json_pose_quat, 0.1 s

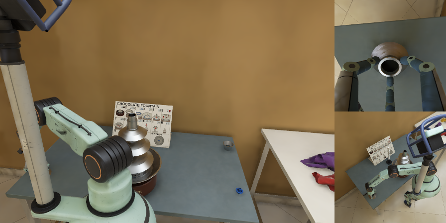R 305 563 36, 0 0 -100, 83 -56 0, 54, tips 0 -35 147, 30 17 147, -31 17 147. Base. Camera -509 -226 913, 88 7 -47, 10 -99 4
{"arm": {"position": [0.305, 0.563, 0.036], "rotation": [0.001, -0.884, -0.468, -0.001], "gripper": 0.054, "thumb": [0.000, -0.035, 0.147], "index": [0.030, 0.017, 0.147], "middle": [-0.031, 0.017, 0.147]}, "base": [0.000, 0.000, 0.000]}

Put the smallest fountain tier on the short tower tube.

{"arm": {"position": [0.304, 0.563, 0.035], "rotation": [0.001, -0.883, -0.469, -0.002], "gripper": 0.038, "thumb": [0.000, -0.032, 0.146], "index": [0.026, 0.015, 0.147], "middle": [-0.027, 0.016, 0.147]}}
